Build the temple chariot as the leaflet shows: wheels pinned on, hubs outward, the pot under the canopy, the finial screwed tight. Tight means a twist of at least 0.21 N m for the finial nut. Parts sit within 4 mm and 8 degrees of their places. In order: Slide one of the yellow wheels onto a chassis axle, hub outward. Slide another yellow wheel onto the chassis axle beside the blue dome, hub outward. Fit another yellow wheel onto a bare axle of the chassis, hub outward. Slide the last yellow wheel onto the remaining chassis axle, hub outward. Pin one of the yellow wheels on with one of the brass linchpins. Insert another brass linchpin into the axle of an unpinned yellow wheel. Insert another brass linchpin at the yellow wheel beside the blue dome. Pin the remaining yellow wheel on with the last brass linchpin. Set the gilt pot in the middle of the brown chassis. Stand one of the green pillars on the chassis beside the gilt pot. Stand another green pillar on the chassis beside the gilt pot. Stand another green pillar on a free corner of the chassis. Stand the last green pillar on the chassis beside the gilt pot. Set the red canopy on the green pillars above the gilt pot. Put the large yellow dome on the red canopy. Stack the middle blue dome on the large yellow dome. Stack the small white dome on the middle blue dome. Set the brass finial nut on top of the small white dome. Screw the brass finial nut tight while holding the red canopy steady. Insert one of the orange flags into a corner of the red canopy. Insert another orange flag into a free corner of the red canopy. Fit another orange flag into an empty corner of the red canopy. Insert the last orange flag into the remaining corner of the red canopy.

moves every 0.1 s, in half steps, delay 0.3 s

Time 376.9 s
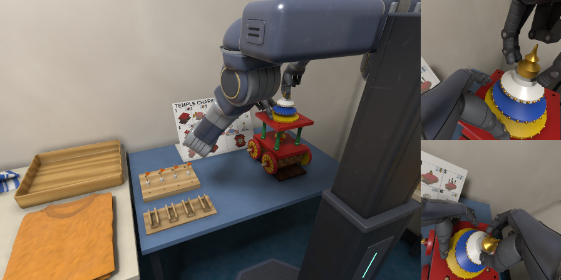C529 R581573485500600500516500599039t515520624i523574625m506574625r490540566l479539560e653516477 L572597491562576482463508407096t517512622i524396625m506394626r490460566l478461560e493586412

Lm496503501
Rt500499500i500502500m500501500
hold
hold
Rt500499500
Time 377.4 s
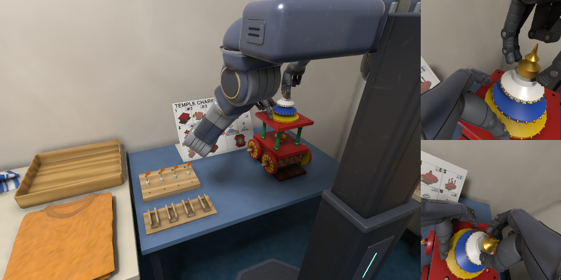C529 R582573485500600500516500599040t515520624i523574625m506574625r490540566l479539560e653516477 L572597491562576482463508407096t517511622i524396625m506394625r490460566l478461560e493586412

Lt496496501
Lt498497501
R501496498 L501510498496502503500
R501482498e501472494 L498502499496506503500
R501468498e499472493 L496494498496510503500m496503502
R498452499e500500500 L494486499497512501500t497497501
R499444497e499510502 L490478502497512501500t499498501m499502501
R502452496e499508502 L479468507500508500500t501502500m502499499
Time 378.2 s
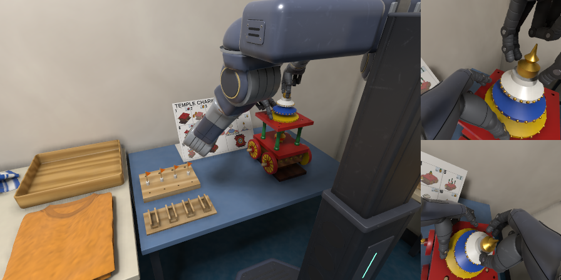C529 R582572485500600500516500599042t515518624i523576625m506575625r490540566l479539560e653514477 L572597491561576481462508408096t516511622i524396625m506394625r490460566l478461560e493586413

R502464496e499504502 L466462515500504500500t500503500m503498498
R499480497 L452460521t499503500m503498499
L443464526t498502500
L436468531t500501500m501499500
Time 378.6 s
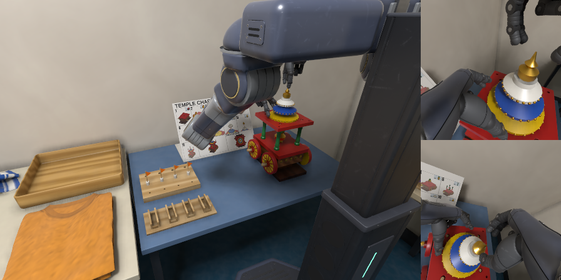C529 R582561485500600500516500599042t515518624i523576625m506575625r490540566l479539560e653514477 L569592492559577475454507411096t514509623i524396625m503396626r490460566l478461560e492582417

L433470532t502501500
L445476526
L463484517
R500500496 L484492506
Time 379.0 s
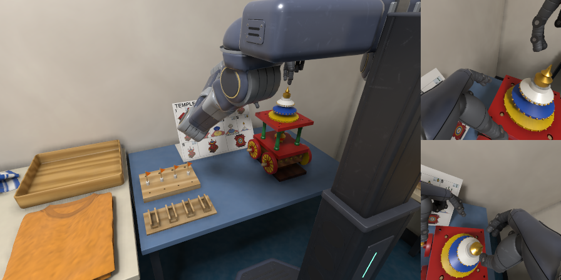C529 R582559485500600500516500599042t515518624i523576625m506575625r490540566l479539560e653514477 L557584498559577475454506412096t513512623i524396625m506394625r490460566l478461560e488576421

L496496500
hold
hold
hold
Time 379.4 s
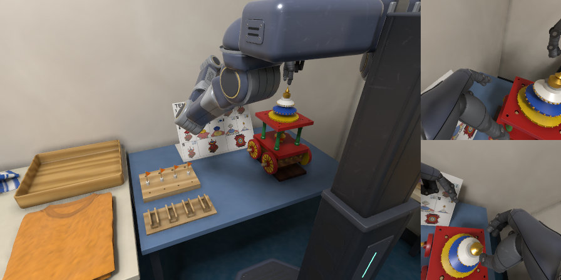C529 R582559485500600500516500599042t515518624i523576625m506575625r490540566l479539560e653514477 L549581503559576474454506412096t515512623i524396625m506394625r490460566l478461560e486572423

L500500496
R499498497
R498498495 L497502496
hold
hold
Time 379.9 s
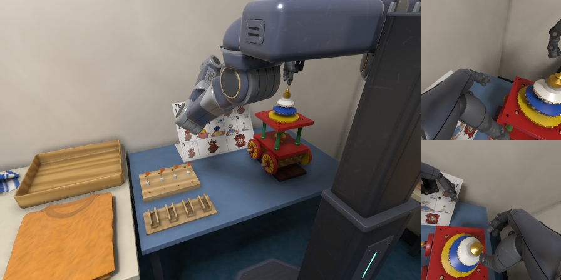C529 R582559485500600500516500599042t515518624i523576625m506575625r490540566l479539560e653514477 L548581503559577475454506412096t515512623i524396625m506394625r490460566l478461560e486572423

R503496499 L497500496t500499500i500501500m500501500
R515482510498502499500e518510495 L483510485503502504500t500491501i500509500m500509500
R533468523e535510484 L464522473506506510500t500489501i500511500m500512500
R553472542 L447536463509508513500t500485501i500509499m500512500
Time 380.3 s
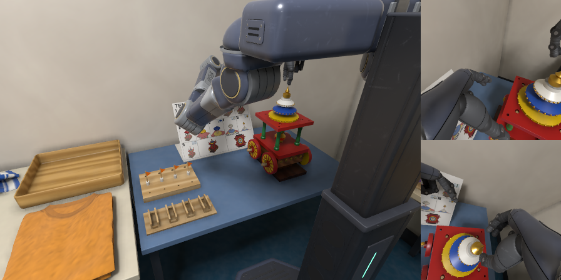C529 R582559485500600500516500599042t515518624i523576625m506575625r490540566l479539560e653514477 L548581503559577475454506412096t515512623i524396625m506394625r490460566l478461560e486572423

R570484557 L436544453511508514500t500487500i500510499m500512500e474520454
R579492565e579514443 L431548451510510516500t500487500i500512500m500512500
R580496568e568510442 L428548451511510519500t499487500i500513500m500512500
R579496570e559516447 L429550450511510519500t500494500i500506500m500511500
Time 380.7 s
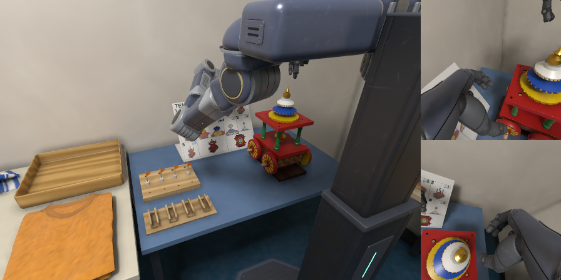C529 R590554492500600499516501599042t515518624i523576625m506575625r490540566l479539560e660516473 L539588497552582476450507414076t515498624i524409625m506407625r490460566l478461560e483575418

R579496570e544518455 L429550450512512517500t500497500i500505500m500505500
R578498569 L428550451510512516500t500497500m500504500
R578498569 L426548451509510518500t499500500i500501500m500501500
R577496566 L429548450511510519500t500494499i500503500m500504499r500500499l501500499
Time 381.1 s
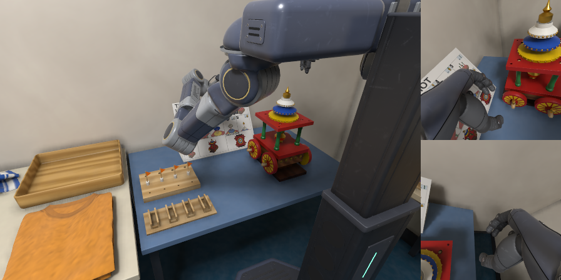C529 R608553508500600499516501599042t515518624i523576625m506575625r490540566l479539560e676519461 L523599486539590481443508418049t515486624i524421625m506421625r490460566l478461560e478580405

R572496562e512510484 L429550450511510519500t500498500i500501500m500501500r500500501l501500500
R555496547e507502490 L429550450512510517500t501492499i500505499m500504499r500500499l500500499
R538496532e501500498 L427550449510510516500t500501500i500499500m500499500r500500501l500500501
R517498515 L426550451509512518500
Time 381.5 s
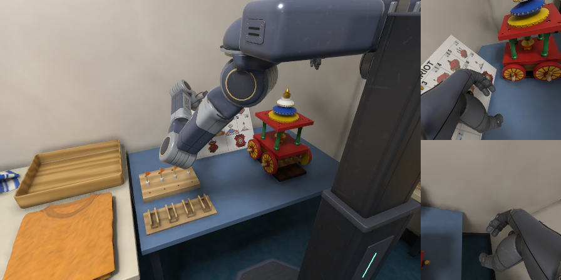C529 R625552524500600499516501599042t515518624i523576625m506575625r490540566l479539560e682524454 L506610476525596486435506424043t515482624i524424625m506425625r490460565l479461559e477585393

L428550451511512519500
L431548451512510517500e506510456
R499498497 L435544455510508516500e505506462
L450536465507506512500e506504474
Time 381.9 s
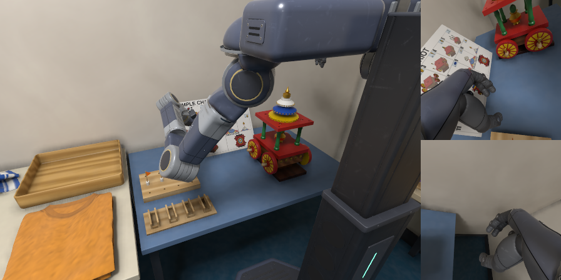C529 R633552530500600499516501599042t515518624i523576625m506575625r490540566l479539560e683524452 L489622466512599493429503430042t515482624i524424625m506424625r490460566l479461560e479589382

L466524474505506509500
L482512487
hold
hold
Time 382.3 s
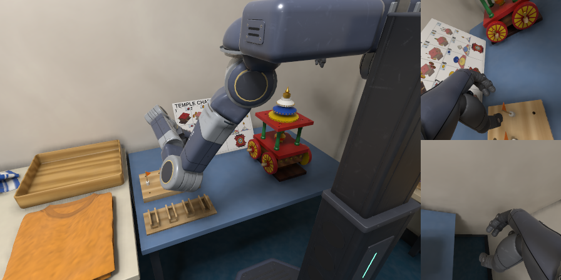C529 R632552530500600499516501599042t515518624i523576625m506575625r490540566l479539560e683524452 L477631457501600500425501434043t515482624i524424625m506424625r490460566l479461560e481591373

hold
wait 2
L500520496500502500500
L500542496502504501500
L501554498502504501500
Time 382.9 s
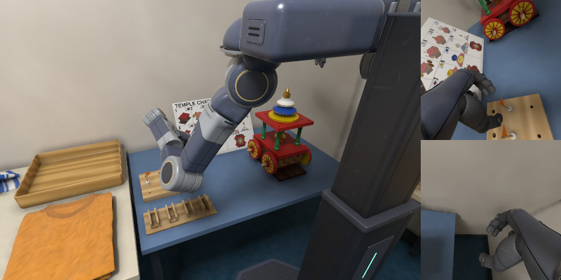C529 R632552530500600499516501599042t515518624i523576625m506575625r490540566l479539560e683524452 L475632457500600500424500435043t515482624i524424625m506424625r490460566l479461560e481591372

L500558500
L501556498
L499550497
L499540497
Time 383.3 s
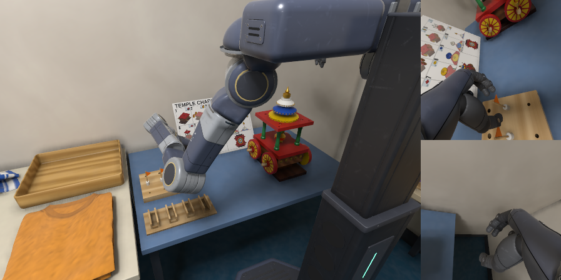C529 R632552530500600499516501599042t515518624i523576625m506575625r490540566l479539560e683524452 L475640456500600500423500437043t515482624i524424625m506424625r490460566l479461560e483592373

L501528498
L501514498
hold
L499500497
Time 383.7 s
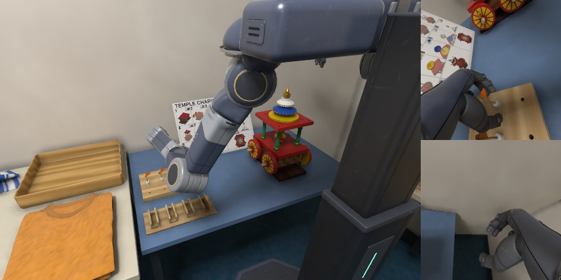C529 R632552530500600499516501599042t515518624i523576625m506575625r490540566l479539560e683524452 L475651456500600500423500437043t515482624i524424625m506424625r490460566l479461560e485594374

hold
Lt500496500i500504500m500503500
Li500505500m500504500
Lt500496500
Lt500497500i500504500m500504500
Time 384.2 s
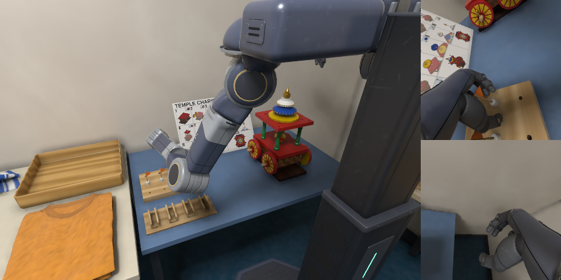C529 R632552530500600499516501599042t515518624i523576625m506575625r490540566l479539560e683524452 L475653456500600500423500437043t515482624i524424625m506424625r490460566l479461560e485594374

Lt500497500i500504500m500504500
Lt500497500i500504500m500504500
Lt500497500i500504500m500504500
Lt500497500i500504500m500504500
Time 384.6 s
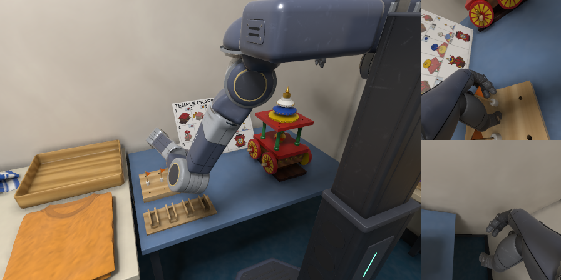C529 R632552530500600499516501599042t515518624i523576625m506575625r490540566l479539560e683524452 L475653456500600500423500437033t515478624i524430625m506429625r490460566l479461560e485594374

Lt500497500i500504500m500504500
Lt500497500i500504500m500504500
Lt500497500i500505500m500504500
Lt500497500i500505500m500504500
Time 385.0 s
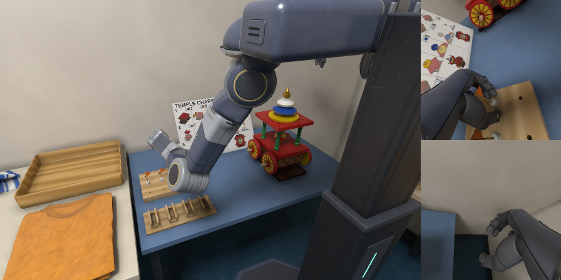C529 R632552530500600499516501599042t515518624i523576625m506575625r490540566l479539560e683524452 L475653456500600500423500437026t515475624i524434625m506434625r490460566l479461560e485594374

Lt500496500i500505500m500504500
Lt500496500i500505500m500504500
Lt500496500i500505500m500504500
Lt500496500i500505500m500504500
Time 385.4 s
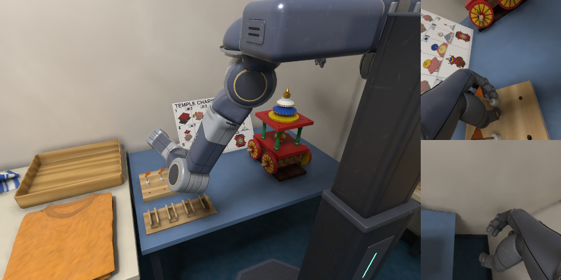C529 R632552530500600499516501599042t515518624i523576625m506575625r490540566l479539560e683524452 L475653456500600500423500437017t515471624i524440625m506439625r490460566l479461560e485594374

Lt500496500i500500499m500504500
Lt500498500i499502499m500501500l500500499
Lt500492497i499505498m500503498r500500498l500500498
Lt501489496i499508498m500505497r500500497l501500497
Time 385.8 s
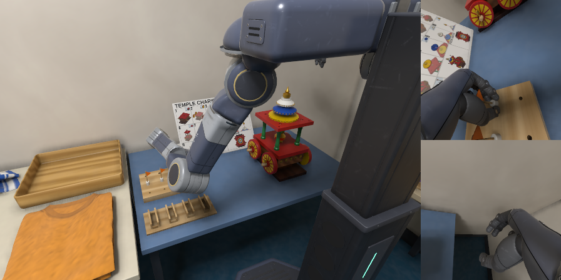C529 R632552530500600499517501599042t515518624i523576625m506575625r490540566l479539560e683524452 L475653456500600500423500437008t515467624i524445626m506443625r490460566l479461560e485594374

L501496498i499507498r500500497
L501474498t501490497i498507498m500506497r500500497l501499497
L506452501r500500497e488494497
L530442512r500500497l500500498
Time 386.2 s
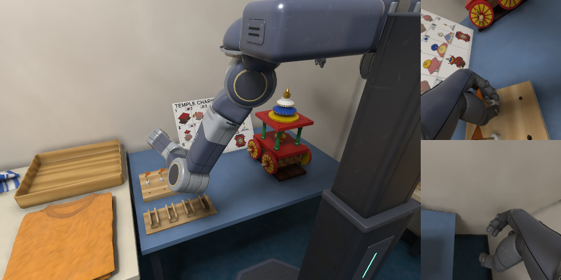C529 R632552530500600499516501599042t515518624i523576625m506575625r490540566l479539560e683524452 L475653456500600500423500437005t515465624i524446625m506443625r490460564l479461558e485594374

L556442523498500499500r500500497l500500498
L572440531
L579438534r500499497l500499498
L583438534
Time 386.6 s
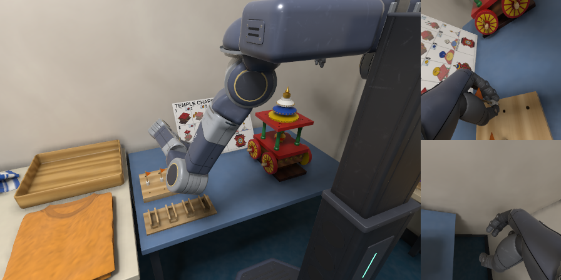C529 R632552530500600499516501599042t515518624i523576625m506575625r490540566l479539560e683524452 L480643458500600500423500437005t515465624i524447626m507443625r490460561l479460555e485593373

L582440533r500499498l500499498e490492529
L581440535e484488537
L581438535e484486546
L582438533r499499499l500499499e488484552
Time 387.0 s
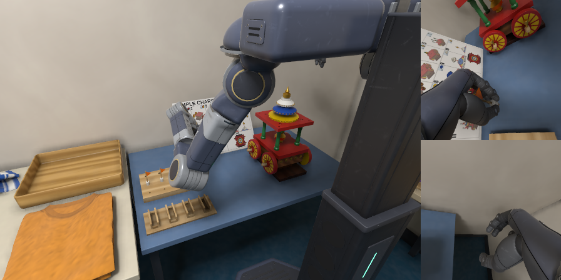C529 R632552530500600499517501599042t515518624i523576625m506575625r490540566l479539560e683524452 L497629466500600499423500437005t515465624i524447626m507443625r490459558l479459553e485594377

L580438532e489478559
L581438535t502489497m499507497r500499499e491474564
L581438535r500498499e494470571
L580440532e499468575
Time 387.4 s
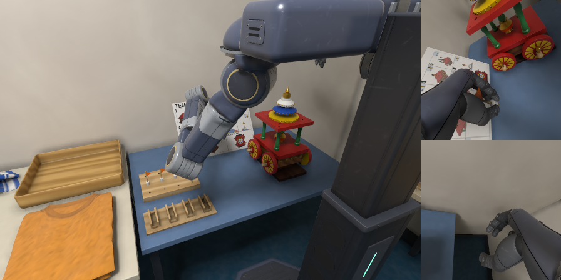C529 R632552530500600499516501599042t515518624i523576625m506575625r490540566l479539560e683524452 L513618473500600499423499437005t515465624i524447626m507443625r490459557l478458552e482591387

L580440532m500506497e504464578
L582438533t501488496e512460579
L582438533e521454579
L580438532500498500500
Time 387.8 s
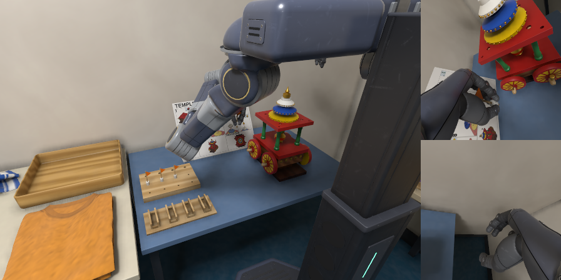C529 R632552530500600499517501599042t515518624i523576625m506575625r490540566l479539560e683524452 L533603482500600499423499437005t516465624i524447626m506444625r490457556l478458551e481584403

L580438532
L580440532
L581442535503500499500
L586458538
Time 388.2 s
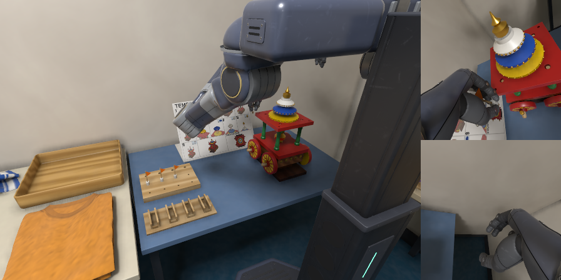C529 R633552530500600499517501599042t515518624i523576625m506575625r490540566l479539560e683524452 L551589490499600499423499436005t516465624i524447626m506444625r490457556l478458551e485574421

L592478539t501487496i498507497m499507497e564456551
L592502539t502486495i498508497m499508496
L589522537t502485495
L580536532
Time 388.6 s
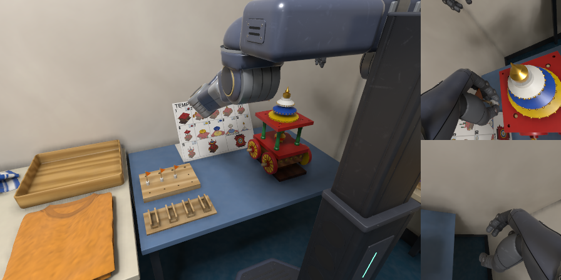C529 R633552530500600499517501599042t515518624i523576625m506575625r490540566l479539560e683524452 L571579499499600499423499436005t516465624i524447626m506444625r490457556l478458551e497563436

L566542528
L539544517
L513542504
L500528500
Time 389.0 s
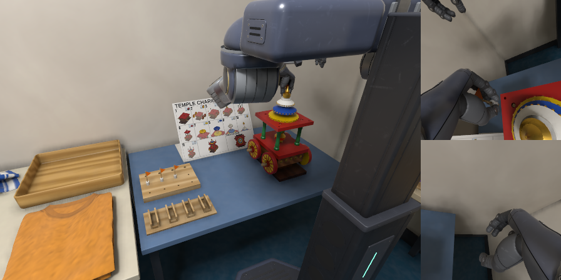C529 R633552530500600499517501599042t515518624i523576625m506575625r490540566l479539560e683524452 L590584507499600499423499436004t515465624i524447626m506444625r490457556l478458551e512557443

hold
L497500496
hold
hold
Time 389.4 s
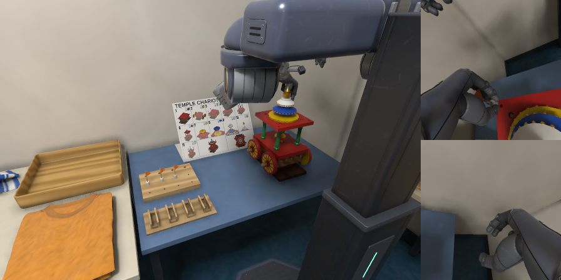C529 R632552530500600499517501599042t515518624i523576625m506575625r490540566l479539560e683524452 L594591509499600499423499436004t515465624i524447626m506444625r490457556l478458551e518559443

hold
hold
L497498496
hold
L497498496
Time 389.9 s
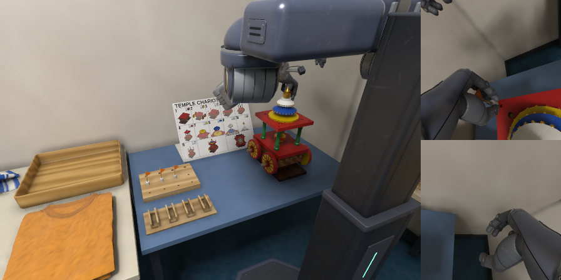C529 R633552530500600499517501599042t515518624i523576625m506575625r490540566l479539560e683524452 L594591509500600500423500436004t515465624i524447626m506444625r490457556l478458551e518559443

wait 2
L499500497
L501504498499502502500
L502508496501504503500
L502508496
L499506497
L499504497
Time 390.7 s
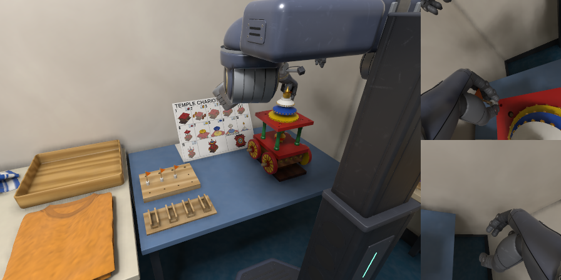C529 R632552530500600499516501599042t515518624i523576625m506575625r490540566l479539560e683524452 L594591509499600499423499436004t515465624i524447626m506444625r490457556l478458551e518559443

L497504496
L497504496
L497506496
hold
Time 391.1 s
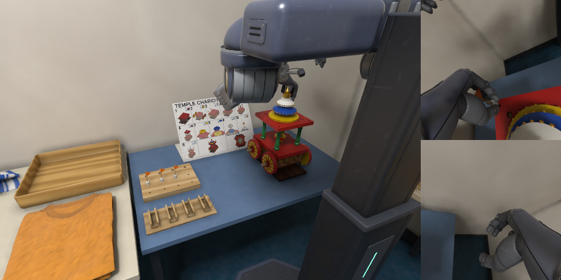C529 R633552530500600499517501599042t515518624i523576625m506575625r490540566l479539560e683524452 L594593509498600500422499437004t515465624i524447626m506444625r490457556l478458551e518560442

L497508496
L499498497t501485495
hold
hold
hold
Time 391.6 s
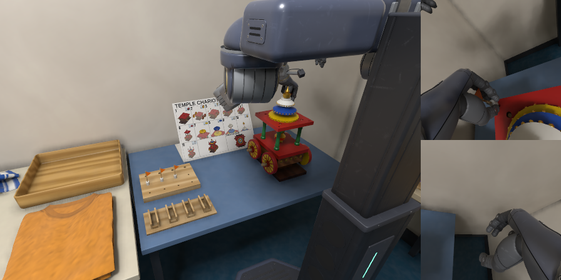C529 R633552530500600499517500599042t515518624i523576625m506575625r490540566l479539560e683524452 L594593509499600501422499437004t516465624i524447625m505444625r490457556l478458551e518560442

hold
hold
hold
L497496496
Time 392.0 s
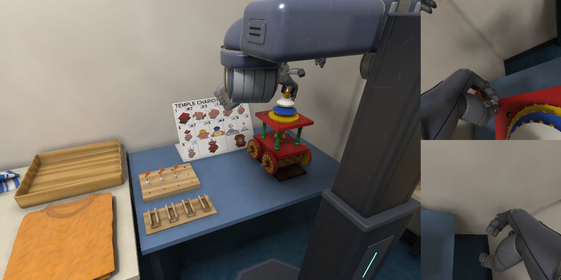C529 R632552530500600499516501599042t515518624i523576625m506575625r490540566l479539560e683524452 L594593509498600500422499437004t515465624i524447625m505444625r490457556l478458551e518560442

L497494496
L498494495
hold
L498500495
L497502496
L497504496
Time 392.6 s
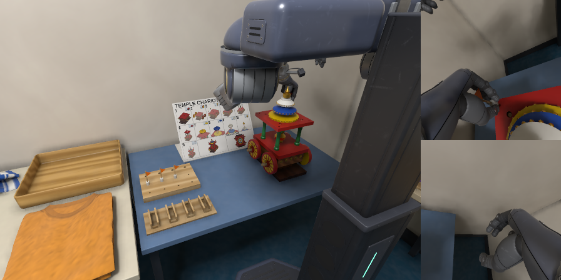C529 R633552530500600499517501599042t515518624i523576625m506575625r490540566l479539560e683524452 L594593509498600500422499437004t515465624i524447625m505444625r490457556l478458551e518560442

L499504497
L499504497
hold
L497502496
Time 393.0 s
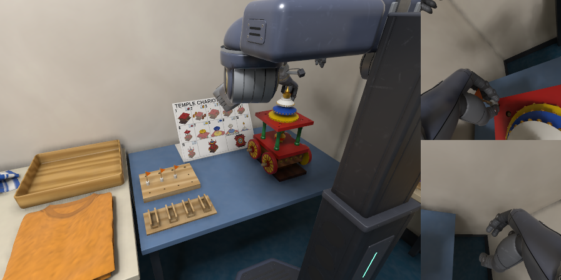C529 R633552530500600499516501599042t515518624i523576625m506575625r490540566l479539560e683524452 L594593509498600500422499437004t515465624i524447625m505444625r490457556l478458551e518560442

L497504496
L499506497
L500508496
L500510496
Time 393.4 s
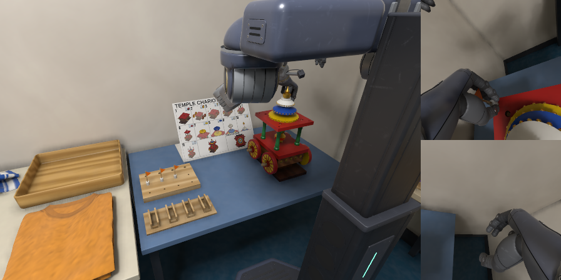C529 R633552530500600499516501599042t515518624i523576625m506575625r490540566l479539560e683524452 L594594509498600500422499437004t515465624i524447625m505444625r490457556l478458551e518560442

L499508497
L499502497500500500500
hold
hold
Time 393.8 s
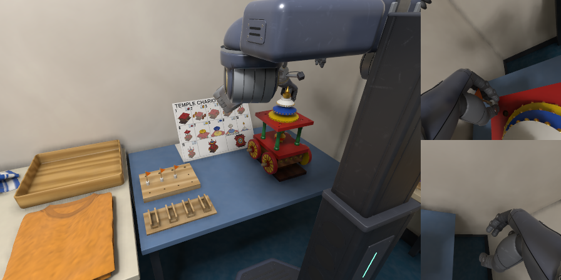C529 R633552530500600499516501599042t515518624i523576625m506575625r490540566l479539560e683524452 L594596508498600500422499437004t515465624i524447625m505444625r490457556l478458551e518561441

Lt500492497i499504498m500505498
Lt500499500i500501500m500501500
Lt500501500i500499500m500499500
Lt500502500i500497500m500497500
Lt500503500i500496500m500496500
Lt500507500i501488500m500492500r500501502l500501501
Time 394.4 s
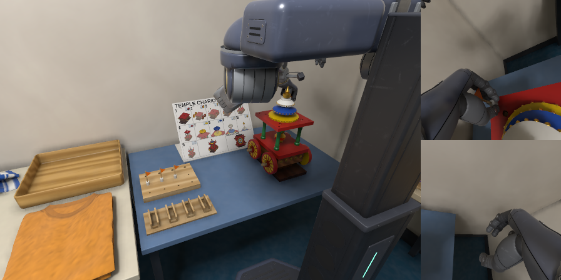C529 R632552530500600499516501599042t515518624i523576625m506575625r490540566l479539560e683524452 L594596508498600500422499437005t515465624i524447625m505444625r490457556l478458551e518561441

Lt500515500i500478500m500485500r500502504l500501502
Lt500514500i500476499m500485500r500504505l501502505
Lt500511500i499483499m501489500r500502506l500501503
Lt500507500i500496500r500500504l501502505
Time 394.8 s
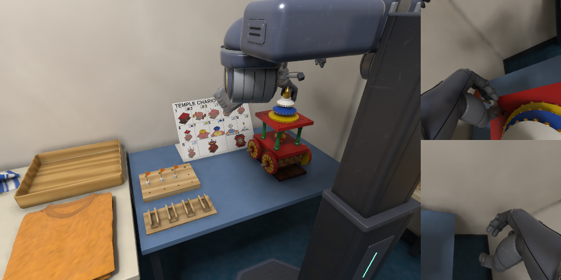C529 R633552530500600499517501599042t515518624i523576625m506575625r490540566l479539560e683524452 L594597508498600500422499437013t515469624i524444625m505439625r490457556l478458551e518562441

Lt500505500i500502501r500499503
Lr500500502
L497492496r500500502l500500502
L499478497t500499500r500500502
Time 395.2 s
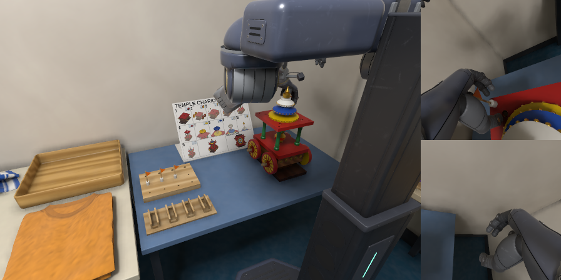C529 R633552530500600499517501599042t515518624i523576625m506575625r490540566l479539560e683524452 L594597508498600500422498437046t515483624i523420624m506424625r490460563l478460556e518562441

L499462497500500500500t500497500
L499450497
L499440497
L499434497
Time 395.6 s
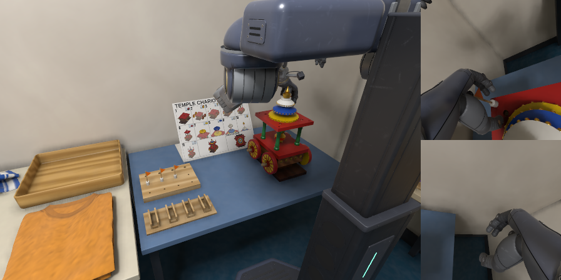C529 R632552530500600499516501599042t515518624i523576625m506575625r490540566l479539560e683524452 L594595509498600500422499437048t515486624i524423625m506423625r490460565l478461559e518561442

L499440497
L498454495
L498470495
L499486497
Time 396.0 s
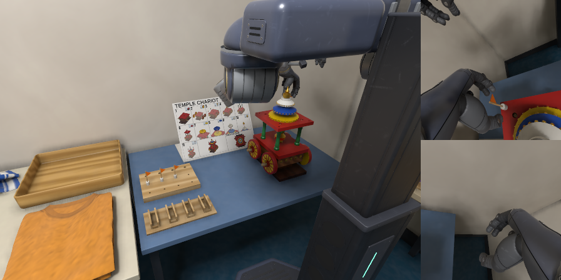C529 R633552530500600499516501599042t515518624i523576625m506575625r490540566l479539560e683524452 L594583509498600500422498437045t515484624i524423625m506423625r490460566l478461559e519555444

hold
hold
hold
L479488488e479494501
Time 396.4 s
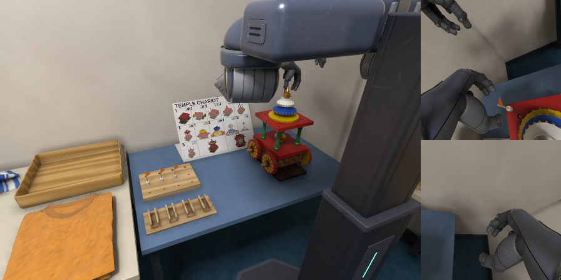C529 R633552530500600499516501599042t515518624i523576625m506575625r490540566l479539560e683524452 L594576508498600500422498437045t515483624i524423625m506423625r490460566l478461559e519552445

L455482478
L431494468
L415514461
L407522459
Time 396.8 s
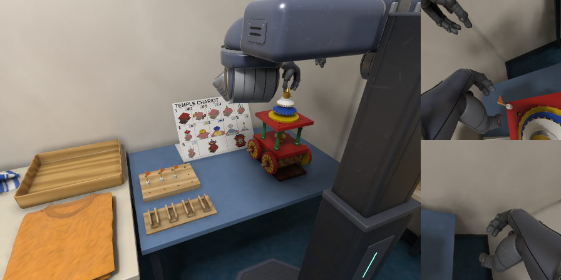C529 R633552530500600499517501599042t515518624i523576625m506575625r490540566l479539560e683524452 L591574507498600500422498437045t515483624i524423625m506423625r490460566l478461559e517551445

L407524457
L409528458498500499500
L411532459498498499500e438542445
L411536459
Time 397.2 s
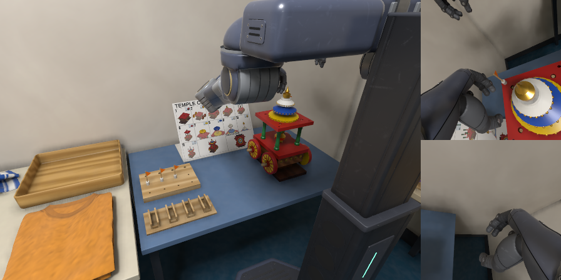C529 R632552530500600499516501599042t515518624i523576625m506575625r490540566l479539560e683524452 L575577501498600500422499437045t515483624i524423625m506423625r490460566l478461559e503560440

L411540459
L413542460
L415542461
L415542461
